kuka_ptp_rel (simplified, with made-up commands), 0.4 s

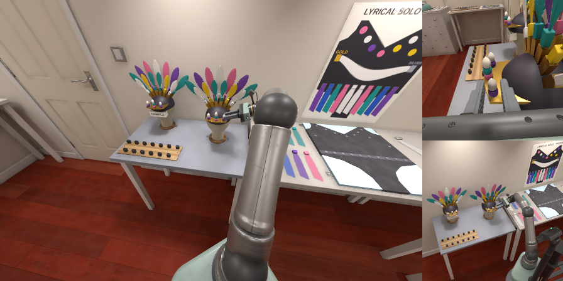R joints 43 33 -7 85 70 93 -120, 552 -255 234, 56 76 -34, 80 -59 0, 24. Torso joints 331. Base. Head -27 40. Camera 8 111 612, 68 -35 -64, -45 -89 0

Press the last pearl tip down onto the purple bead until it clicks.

PTP_REL {A1 0.67, A2 -0.01, A3 0.85, A4 0.40, A5 1.90, A6 0.87, A7 -0.41}
